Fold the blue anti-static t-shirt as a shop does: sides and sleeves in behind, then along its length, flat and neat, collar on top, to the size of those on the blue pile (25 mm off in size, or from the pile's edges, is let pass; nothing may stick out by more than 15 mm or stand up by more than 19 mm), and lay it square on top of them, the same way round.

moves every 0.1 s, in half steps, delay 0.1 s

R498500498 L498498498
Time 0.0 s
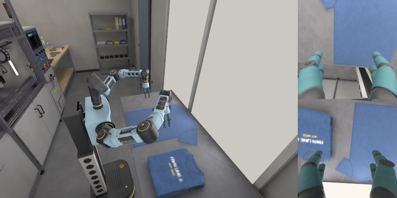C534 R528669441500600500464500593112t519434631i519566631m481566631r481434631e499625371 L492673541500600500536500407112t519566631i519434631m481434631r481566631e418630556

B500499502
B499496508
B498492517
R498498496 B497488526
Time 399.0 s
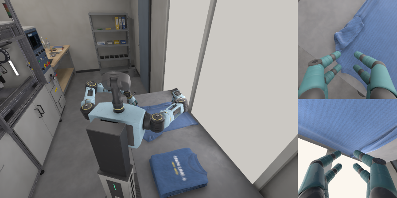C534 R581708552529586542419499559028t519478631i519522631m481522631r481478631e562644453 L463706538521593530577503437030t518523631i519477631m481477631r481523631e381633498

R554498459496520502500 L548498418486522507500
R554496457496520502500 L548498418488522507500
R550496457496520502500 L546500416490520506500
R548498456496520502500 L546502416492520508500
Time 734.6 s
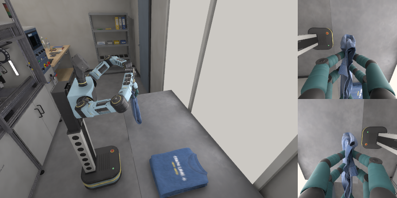C534 R469652498508600502404508473003t519495631i519514630m481511632r481491632e454620424 L459651537508600502596492527003t519509632i519490632m481490633r481510632e401606591

R500464502498500506500e489466513 L502464500498500506500
R500466500498500506500e491472512 L500466500498500506500
R500470500e493478510 L500470500
R500480500500500502500e496488508 L500480500500500504500
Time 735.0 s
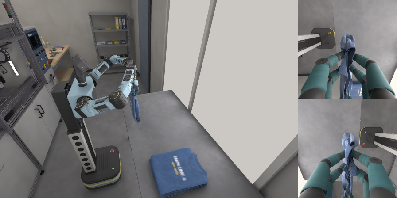C534 R470645498504600501404504473003t519495631i519514630m481511632r481491632e452614426 L459645538504600501596496527004t519509632i519489632m481490633r481509632e402604589

R498490500e498494506
Re498496502
hold
hold
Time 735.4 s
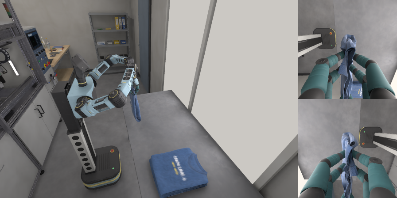C534 R470644498504600501404504473003t519495631i519514630m481511632r481491632e452612426 L459644538503600501596497527004t519509632i519489632m481490633r481509632e402603588

hold
hold
hold
hold
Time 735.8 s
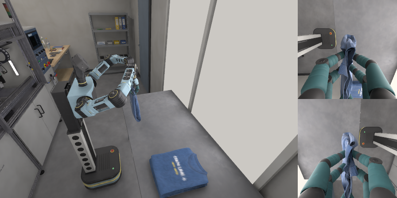C534 R470644498504600501404504473003t519495631i519514630m481511632r481491632e452611426 L459644538503600501596497527004t519509632i519489632m481490633r481509632e402603588

hold
hold
B500499500
B502495500
B504488500
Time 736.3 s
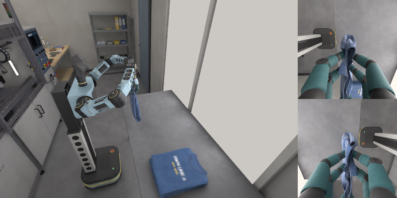C534 R470644498504600501404504473003t519495631i519514630m481511632r481491632e452611426 L459644538503600501596497527004t519509632i519489632m481490633r481509632e402603588

B507481499
R502500490500500502500 B509475499
B511469499
B513462499
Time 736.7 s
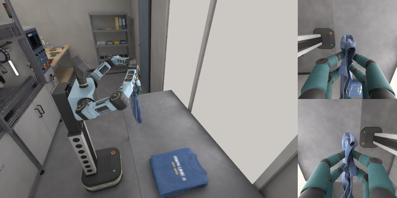C534 R476644490503600501404503473003t519495631i519514630m481511632r481491632e456611419 L465644530503600501596497527004t519509632i519489632m481490633r481509632e407603581

B515457499
B517453499
B519448498
B520443498
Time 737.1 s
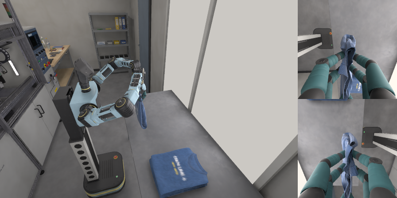C534 R487644473503600501404503474003t519495631i519514630m481511632r481491632e467611403 L477644512503600501596497526004t519509632i519489632m481490633r481509632e418603565

B521440498
B522437498
R498498496 B523435498
B523434498
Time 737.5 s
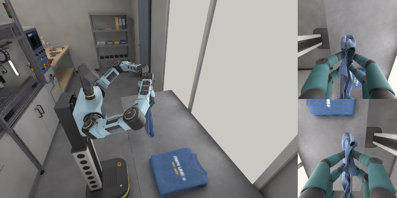C534 R503644448503600501403503474003t519495631i519514630m481511632r481491632e482611380 L493644488503600501597497526004t519509632i519489632m481490633r481509632e434603542

B523433498
B524432498
B524432498
B524433498
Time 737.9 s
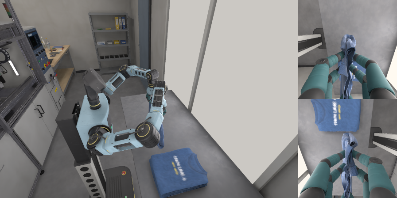C534 R521644422503600501403503475003t519495631i519514630m481511632r481491632e499611354 L511644461503600501597497525004t519509632i519489632m481490633r481509632e452603516

B523435498
B522437498
B521440498
B520444498
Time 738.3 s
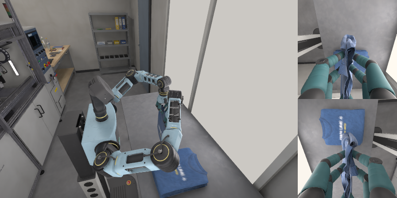C534 R538644396503600501403503475003t519495631i519514630m481511632r481491632e515611328 L528644435503600501597497524004t519509632i519489632m481490633r481509632e470603490

B518448498
B516452498
B515457499
B513463499
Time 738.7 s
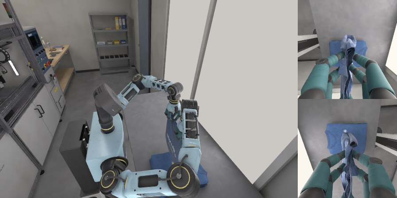C534 R551644375503600501403503476003t519495631i519514630m481511632r481491632e528611306 L541644415503600501597497524004t519509632i519489632m481490633r481509632e484603469

B511469499
B509475499
B507481499
B504488500
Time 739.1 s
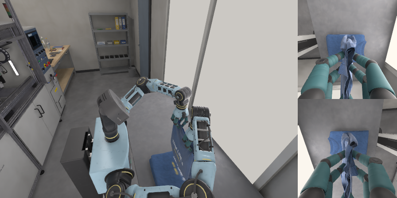C534 R558644363503600501403503476003t519495631i519514630m481511632r481491632e536611294 L549644403503600501597497524004t519509632i519489632m481490633r481509632e492603457

hold
hold
hold
hold
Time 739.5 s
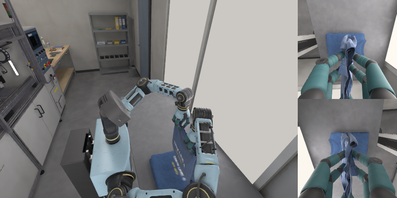C534 R559644362503600501403503476003t519495631i519514630m481511632r481491632e538611291 L549644402503600501597497524004t519509632i519489632m481490633r481509632e494603454

hold
hold
hold
hold
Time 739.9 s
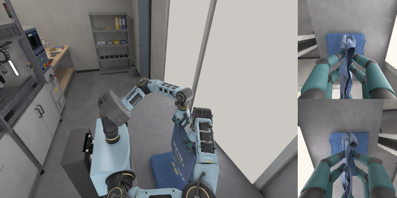C534 R559644362503600501403503476003t519495631i519514630m481511632r481491632e538611291 L550644402503600501597497524004t519509632i519489632m481490633r481509632e494603454

hold
hold
hold
hold
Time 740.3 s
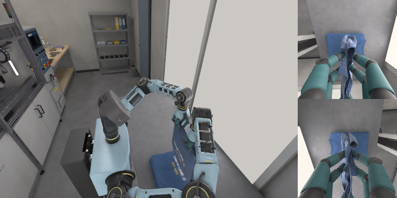C534 R559644362503600501403503476003t519495631i519514630m481511632r481491632e538611291 L549644402503600501597497524004t519509632i519489632m481490633r481509632e494603454

hold
hold
hold
hold
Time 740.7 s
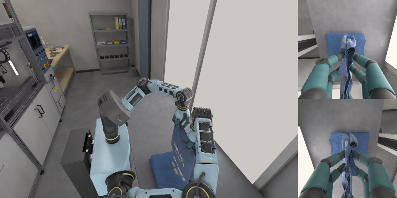C534 R559644362503600501403503476003t519495631i519514630m481511632r481491632e538611291 L549644402503600501597497524004t519509632i519489632m481490633r481509632e494603454

R490500498 L490500498
R482500497500500502500 L482500497500500502500
R474498495 L474498495
R470498493498500502500 L470498493
R468498494498500502500 L466498494498500504500
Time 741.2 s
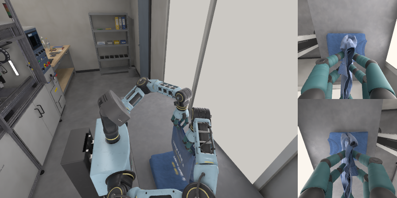C534 R557644362502600501403502476003t519495631i519514630m481511632r481491632e538612290 L547644401502600501597498524004t519509632i519489632m481490633r481509632e493603455

R466498492498500504500 L464500494
R464498492 L464500494498500504500
R462500492498500504500 L462500492500500504500
R458500492498500504500 L458498492500500504500
